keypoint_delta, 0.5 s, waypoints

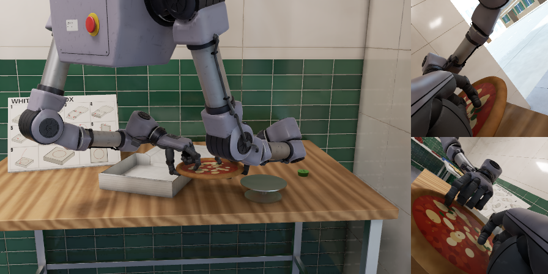R 76 411 1230, -39 91 14, -85 -41 33, 34, tips 15 13 111, 24 80 113, 5 44 74, -11 40 66, -27 38 59. L -51 410 1187, 38 91 -14, -85 41 32, 33, tips 16 -13 111, 24 -80 112, 5 -43 74, -11 -40 66, -27 -38 59. Base. Camera 506, 0 24 97, 100 0 0

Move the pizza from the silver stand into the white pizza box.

R500500500497499501504503498t500500500i500500500m500500500r500500501l500500499 L500500500496501501504498498t499500500i500500500m500500500r500501500l500500500 B508520535
